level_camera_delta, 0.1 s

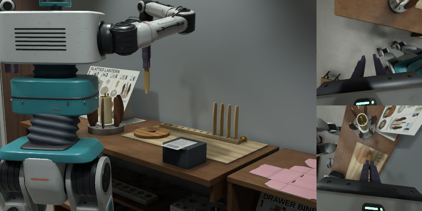R -53 168 1804, 0 100 -1, 47 1 88, 5. L -613 174 1658, 0 100 0, 92 0 -39, 30. Base. Camera 482, 0 19 98, 100 0 0

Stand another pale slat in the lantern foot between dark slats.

R451477518501451501495 L500500500500500500500 B500500500
